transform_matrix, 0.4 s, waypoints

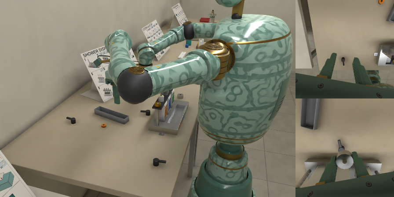R 466 -14 125, 1 1 -100, 47 -88 0, 35. L 350 338 270, 0 0 -100, 1 -100 0, 39. Base. Camera -217 1070 730, 47 -76 -45, -85 -52 0
right matrix: 0.883 0.469 0.013 0.466 0.469 -0.883 0.010 -0.014 0.016 -0.002 -1.000 0.125; gripper: 0.035
left matrix: 1.000 0.009 -0.004 0.350 0.009 -1.000 0.000 0.338 -0.004 0.000 -1.000 0.270; gripper: 0.039
base: 0.000 0.000 0.000

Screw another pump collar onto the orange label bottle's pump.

right matrix: 0.534 0.845 0.005 0.399 0.845 -0.534 0.008 0.023 0.010 0.000 -1.000 0.184; gripper: 0.025
left matrix: 1.000 0.009 -0.003 0.350 0.009 -1.000 0.000 0.338 -0.003 0.000 -1.000 0.270
